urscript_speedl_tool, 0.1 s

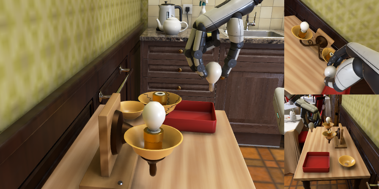R 186 187 736, 0 100 -1, -100 0 -1, 35, tips 21 38 177, 34 94 178, 9 95 178, -14 61 79, -31 60 72. Camera 413, 0 33 94, 100 -1 0

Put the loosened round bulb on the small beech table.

speedl(in_tool([0.000, -0.007, 0.131, -0.01, 0.01, 1.28]), a=5)
rq_move(217)
set_thumb([0.000, 0.000, 0.000])
set_index([0.000, 0.000, 0.000])
set_middle([0.000, 0.000, 0.000])
set_ring([0.000, 0.000, 0.000])
set_little([0.000, 0.000, 0.000])
